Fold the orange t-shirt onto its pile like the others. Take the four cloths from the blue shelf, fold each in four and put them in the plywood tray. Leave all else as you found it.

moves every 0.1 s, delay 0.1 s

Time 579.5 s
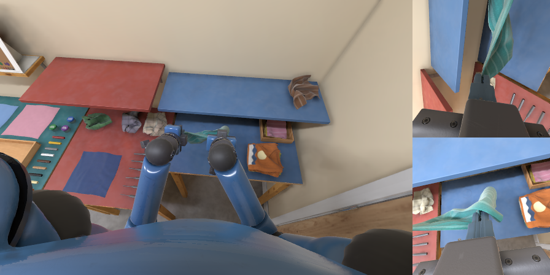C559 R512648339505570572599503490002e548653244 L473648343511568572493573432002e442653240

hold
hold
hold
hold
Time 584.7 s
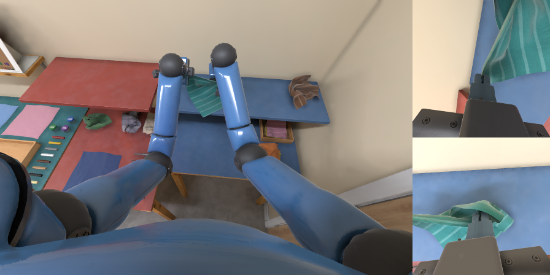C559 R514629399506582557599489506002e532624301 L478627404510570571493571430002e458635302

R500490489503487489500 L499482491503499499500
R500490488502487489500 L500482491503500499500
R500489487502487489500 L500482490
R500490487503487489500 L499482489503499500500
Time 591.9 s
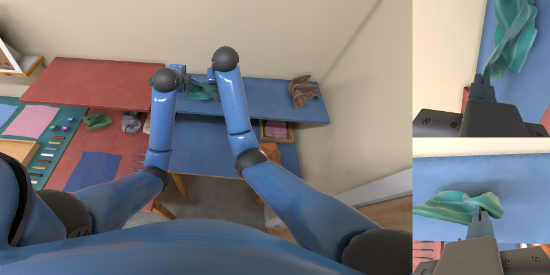C559 R511634390498587550600499504002e533628297 L476630396514560579492580440002e454645286

R503527482495505501500 L496527482504498500500
R501526479495504501500 L496526480505498500500
R499524477496503501500 L496525478505497499500
R498521475497502500500 L497523476506496499500
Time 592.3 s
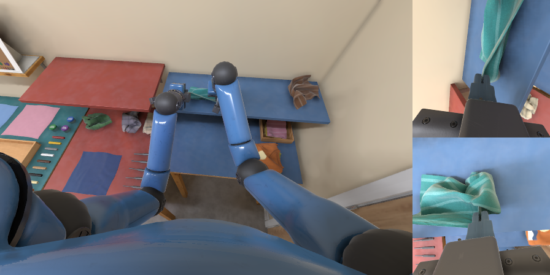C559 R511646382499590543600503496002e534634290 L474642387513555582495583445002e451651269

R498518475 L497520476507496499500
R499515479499500499500 L497515480507497499500
R499510485499499499500 L498510485505498500500
R500505492499499499500 L499505493503499500500
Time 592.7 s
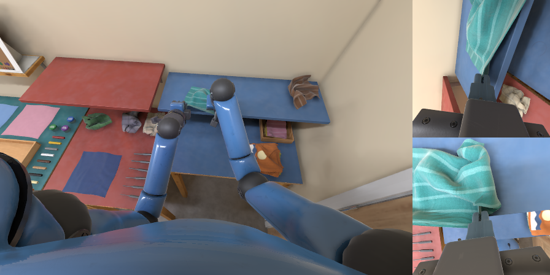C559 R510653373499591541600503495002e535638284 L474650379510548587499588452002e448653257

hold
hold
hold
hold
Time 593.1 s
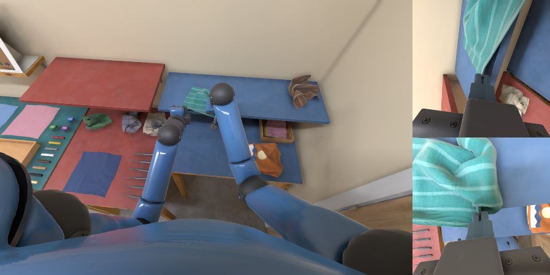C559 R510654371499591541600503496002e535639282 L473651376510546588499589454002e447653253

R501499500500500499511
R502499500
R503499500500500500524
R504499500
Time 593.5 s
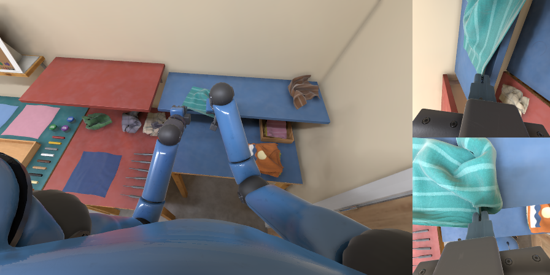C559 R510654371500591541600502495002e535639282 L473651377510546588499589454002e447653253

R504499501500499499534
R502498501
R501497500501500500507
R501492498502501499500
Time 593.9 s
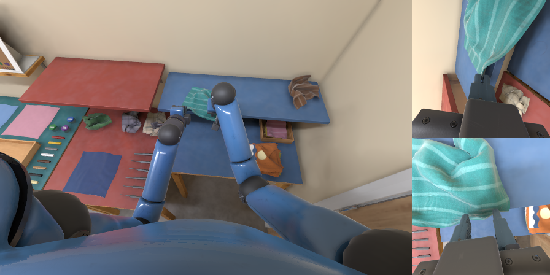C559 R511654371500591540600502496040e536639282 L473651377509546588499589454002e447653253

R501487497504501498500
R500480496505500498500
R501478496504500498500
R501485498
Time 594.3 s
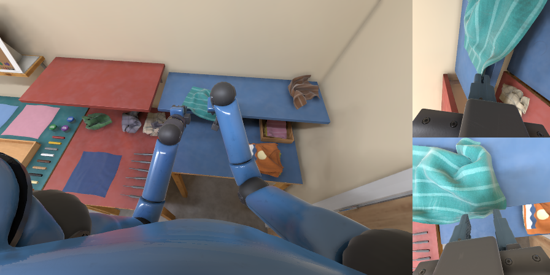C559 R512647370502589546600500495041e535640281 L473651377509546588499589454002e447653253

R500495499
hold
hold
hold
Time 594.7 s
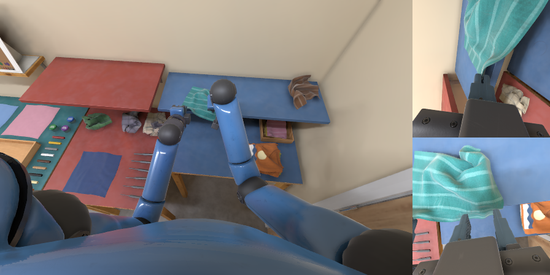C559 R512645369503588547600499495041e535639282 L473651377509546588499589454002e447653253

R499500498502497499500
R499500496504494498500
R499501493505491496500
R499502490506488494500
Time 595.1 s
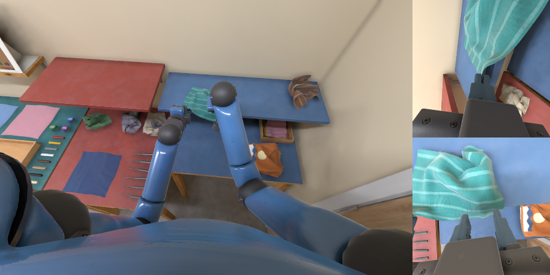C559 R512645369502587549600498500041e535641280 L473651377509546588499589454002e447653253

R500501490508487493500
R501500491508488492503
R502500491508488491500
R503500491508489491500
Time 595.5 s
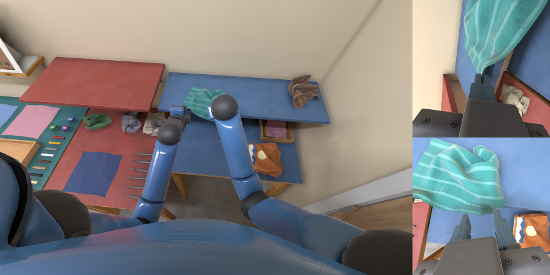C559 R512645364501580560597484519041e538646269 L473651377509546588499589454002e447653253

R504500492508490491500
R504500492508490490500
R505500492508491489500
R505501493508491489500
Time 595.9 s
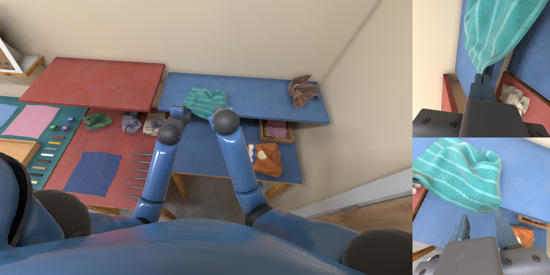C559 R513645361502573569590469530044e541649262 L473651377509546588499589454002e447653253

R505502494509492488500
R506504495509493488500
R506505496508494487500
R506505497508495487500
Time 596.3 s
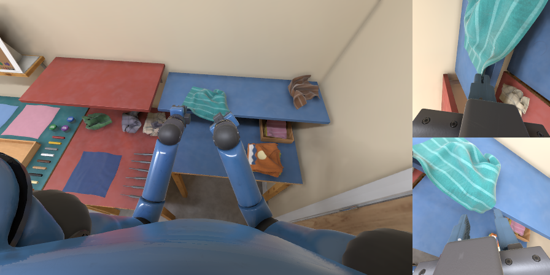C559 R516646358505563578579449536044e545652252 L473651377509546588499589454002e447653253

R507505497508495487500
R507504498508495487500
R506503498508496486500
R506503498508496486500
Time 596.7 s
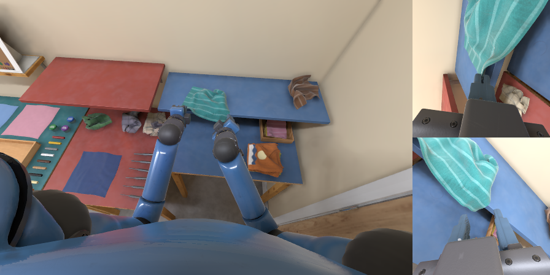C559 R519648357510551585563430534044e549653244 L473651377509546588499589454002e447653253

R505503498507496486500
R503503499507496486500
R502503499507495486500
R501504499507495486500
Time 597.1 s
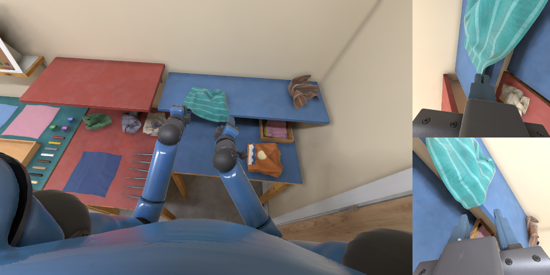C559 R521650356514538591544415529044e552653238 L473651377509546588499589454002e447653253

R500505499506495486500
R498506499506495485500
R496508498506495485500
R494509498505494486500
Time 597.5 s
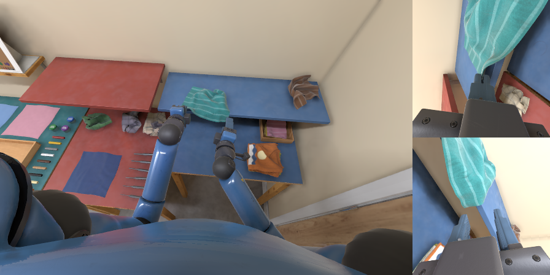C559 R521652356514526596521405523044e555653234 L473651377509546588499589454002e447653253

R495508498503495489500
R496507498502496493500
R497504499502498496500
hold
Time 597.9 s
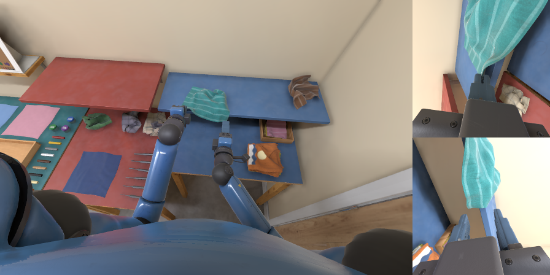C559 R518656355510518598503402518044e557653232 L473651377509546588499589454002e447653253

hold
hold
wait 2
R501498500
hold
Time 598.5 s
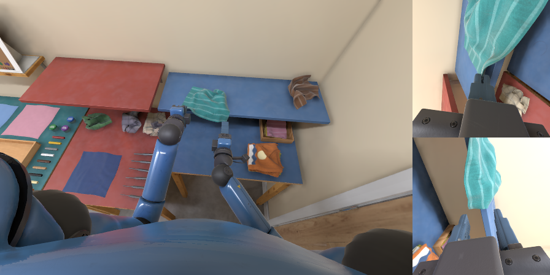C559 R518656355510517598502401517044e557653231 L473651377509546588499589454002e447653253

hold
hold
R501504506501500500509
R502508511502500500518
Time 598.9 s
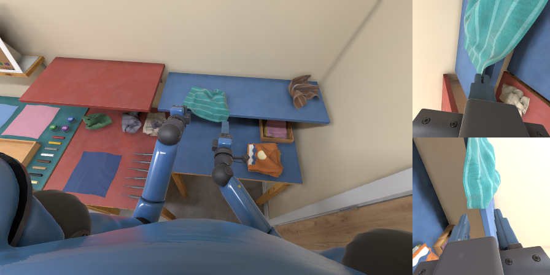C559 R518656355510517598502401517044e557653231 L473651377509546588499589454002e447653253

R503508514503500500500
R502507514503499500526 L500500500
R502505514503500499500
R502502515503500499500
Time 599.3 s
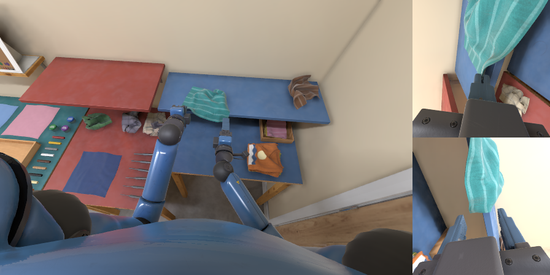C559 R519660362510512599501401512070e554653235 L473651377509546588499589454002e447653253

R502501518
R502500520
R502500522
R502499522
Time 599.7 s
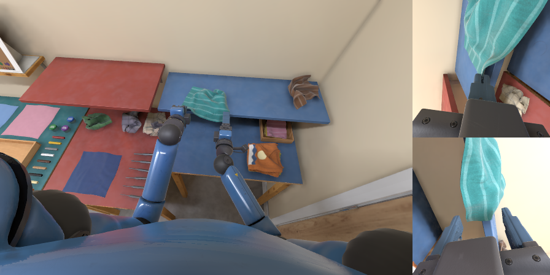C559 R520660370510510599501401510070e551653240 L473651377509546588499589454002e447653253

R502499517
R501499511500500500496
R501496505
R500493500500500500492
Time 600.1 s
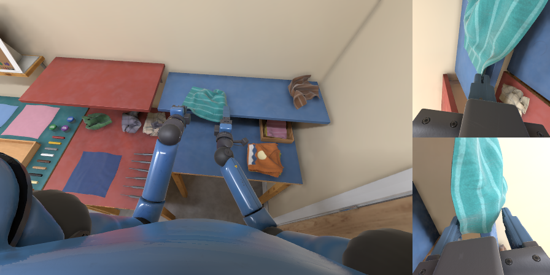C559 R521659377510510599501401510070e549653246 L473651377509546588499589454002e447653253

R500493496
R499496493500500500495
R499497491
R499497490500500500495
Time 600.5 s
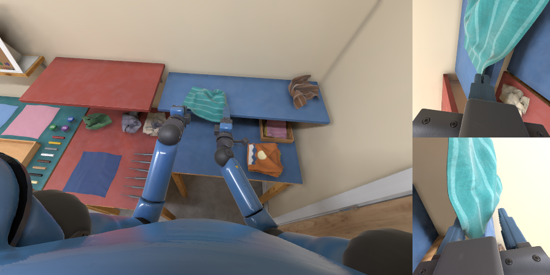C559 R521657374510510599501401510058e549653244 L473651377509546588499589454002e447653253

R499497490
R499497491500500501495
R499497492
R499497493500500500494
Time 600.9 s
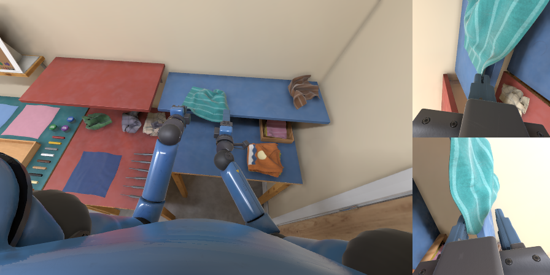C559 R520656371510511599502401511048e550653242 L473651377509546588499589454002e447653253

R499497493
R499496493500500500494
R500496494
R500497495500500500493
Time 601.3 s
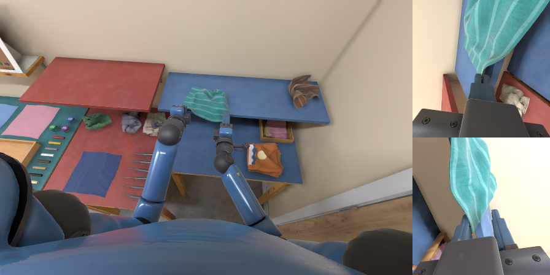C559 R520654367510511599502401511036e552653239 L473651377509546588499589454002e447653253

R499497495
R499498496500500500494
R500499497
R500499497
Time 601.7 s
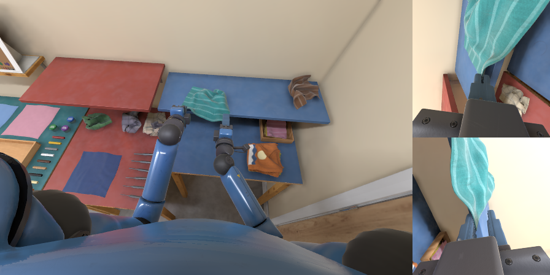C559 R520654366510511599502401511023e552653238 L473651377509546588499589454002e447653253

hold
hold
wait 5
R500502499500500500492
R500504499500500500485
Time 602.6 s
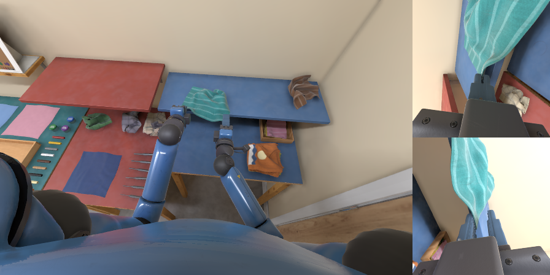C559 R520654365510511599502401511023e553653237 L473651377509546588499589454002e447653253

R499504499
R499503499501500499477
R500503499
hold
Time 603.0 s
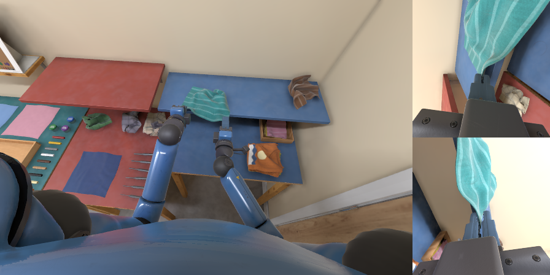C559 R520655365510510599501401510003e553653237 L473651377509546588499589454002e447653253

hold
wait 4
R502495498495501500500 L501498494500501500500
R503491495491500501500 L501496487
R503490492489499501500 L501496484500501501500
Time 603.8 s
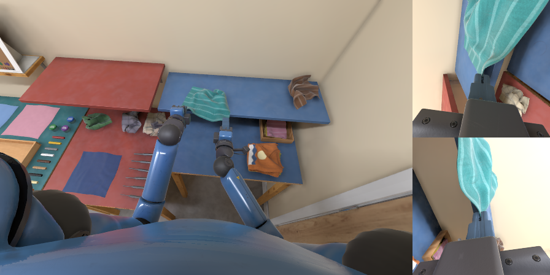C559 R520654364511515598501401515002e553653237 L473650375510546588499589454002e446653251

R503491490489500501500 L501496483499501501500
R503493489489500501500 L501498483499501501500
R502494489489499501500 L500499483499501501500
R502496487489500501500 L500499481497501501500
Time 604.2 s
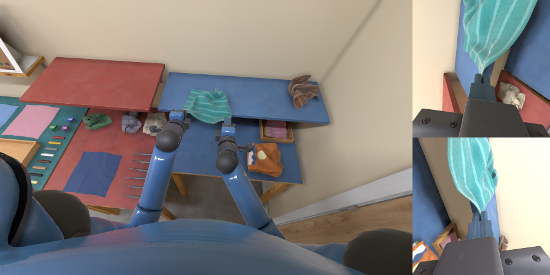C559 R521651360509531595503405531002e553653237 L474649368511547588497588453002e445653246

R502497485489500501500 L500499479495502501500
R501497482488500501500 L499500477494502502500
R500498479488500501500 L499500477493501502500
R500498478488500501500 L499500477493501501500
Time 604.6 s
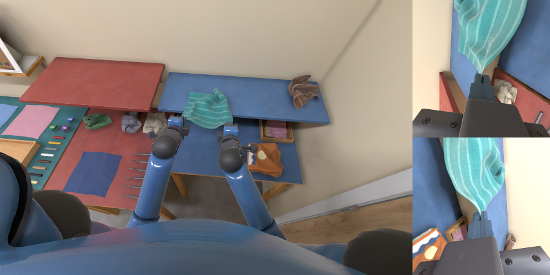C559 R522649352508547588504412547002e553653237 L474649358511554583493584447002e443653241

R500499479488500501500 L499500478493501501500
R500500481489500501500 L499501480493501502500
R500502482491500501500 L499502482493500501500
R499503483492501501500 L499503483493500501500
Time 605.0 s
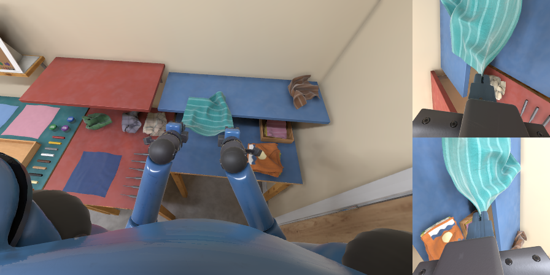C559 R522649343507562578505421561002e553653237 L473649348511563577491578438002e442652238

R499503484492501501500 L499503484494500501500
R499502490 L499501490496500501500
R500501497
hold
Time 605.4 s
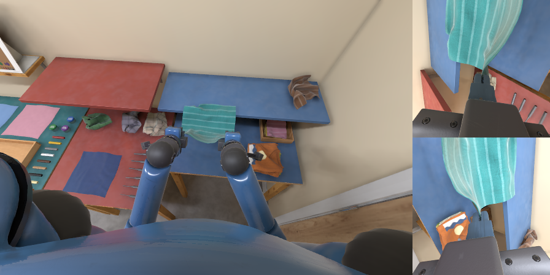C559 R521650338507568573506427568002e553653237 L473650343510568572490573432002e441652238

hold
hold
L500500500
hold
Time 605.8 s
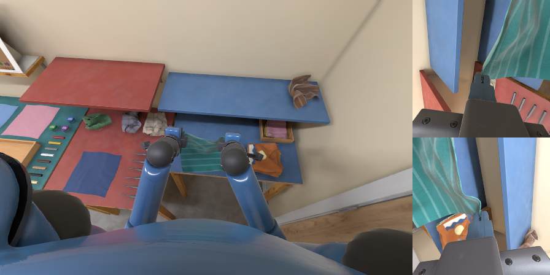C559 R522650338507568573506427568002e553653237 L473650343510568572490573432002e441652238

hold
hold
hold
hold
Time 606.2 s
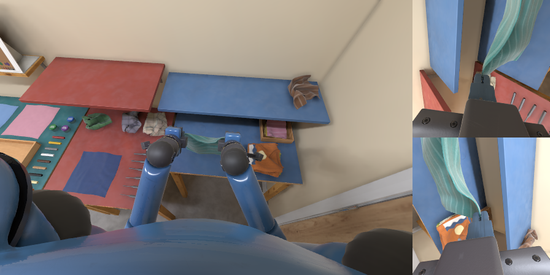C559 R522650338507568573506427568002e553653237 L473650343510568572490573432002e441652238

hold
hold
hold
hold
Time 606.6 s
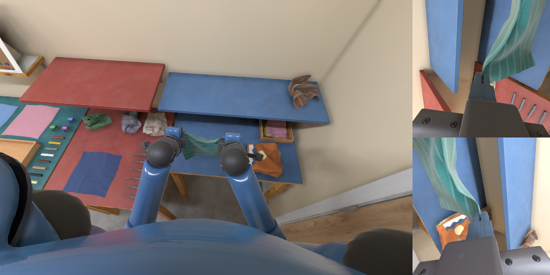C559 R522650338507568573506427568002e553653237 L473650343510568572490573432002e441652238

hold
hold
hold
hold
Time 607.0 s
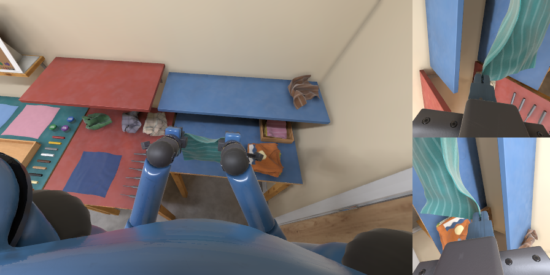C559 R522650338507568573506427568002e553653237 L473650343510568572490573432002e441652238

R502486509501499500500 L501486509501500499500
R503473519502499499500 L502473519503500499500
R504471523502500499500 L501471524503500500500
R503474525503500500500 L501475525503500500500
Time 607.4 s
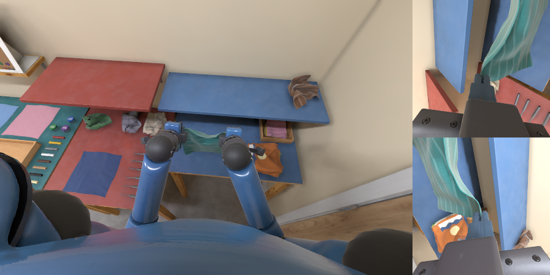C559 R522644342507567574505425566002e550653243 L473644347511566574491575434002e444653245

R503478525503500500500 L502479524503500499500
R503483523503500500500 L502483523503500500500
R503487522 L502486523502500500500
R503489524501500500500 L502489524
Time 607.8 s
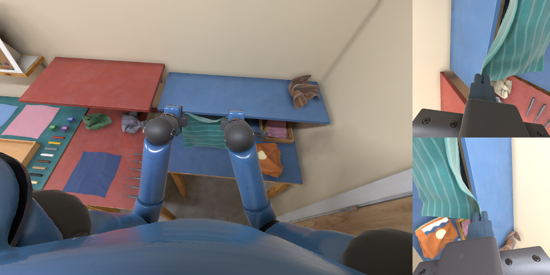C559 R524635352507564577505423563002e545651253 L474635357511563577491577437002e449653257

R503491526501500500500 L502492526501500500500
R503494527501500500500 L503494527501500500500
R503496526 L503495527
R503497525 L503496525501500500500
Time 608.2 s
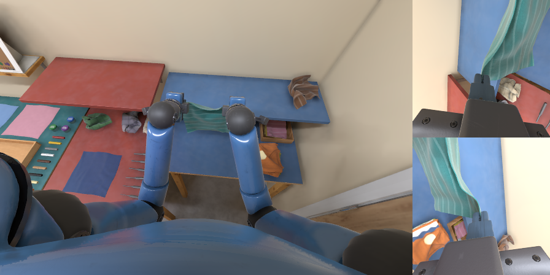C559 R525631364507562578505422562002e542649264 L475631369511562578491578438002e452651269

R502497524 L502498524
R502498523 L502499523499500500500
R502500523499500500500 L502499523
R502500524 L503499524499500500500
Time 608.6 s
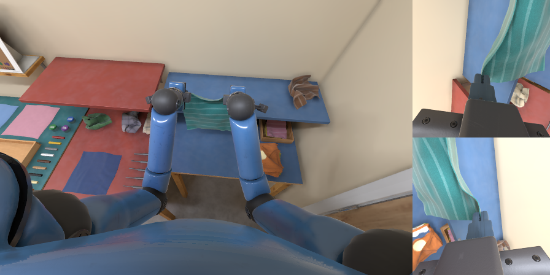C559 R526630375507562578505422562002e541645272 L476630381511562577491578438002e454648279

R503499524499500500500 L503500524499500500500
R503500523499500500500 L503500523499500500500
R502500523499500500500 L502500523499500500500
R502499523499500500500 L502499523499500501500
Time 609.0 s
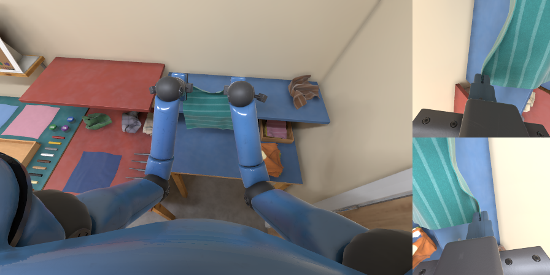C559 R527630386507564577505423564002e541641280 L477630391511564576492577437002e455644287

R503499522499500500500 L502499522499500501500
R503499522499500500500 L502499522499500500500
R502500522499500500500 L502499522499500500500
R502500522499500500500 L502500522499500500500
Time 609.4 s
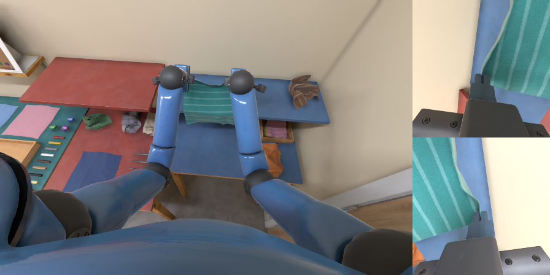C559 R529630397507565575505424565002e540637288 L478630402511565575491576436002e457640295

R502500522498500500500 L503500522499500500500
R502499522 L503499522499500500500
R503499521499500501500 L502500521499500500500
R503499520 L502500521499500500500
